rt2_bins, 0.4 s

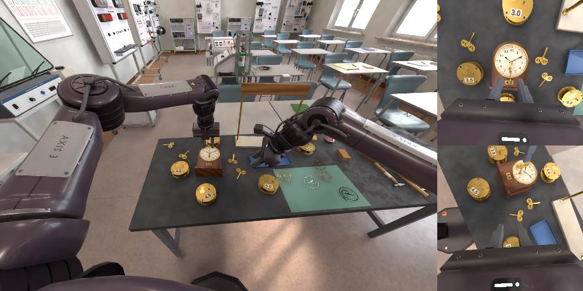R 541 -31 192, 17 43 -89, 99 -5 17, 28. L 616 184 159, 6 -1 -100, 21 -98 2, 30. Base. Camera 139 19 628, 71 17 -68, 23 -97 0

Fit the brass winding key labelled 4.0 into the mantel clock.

0 128 128 128 128 128 128 189 103 131 158 125 84 128 185 128 128 128
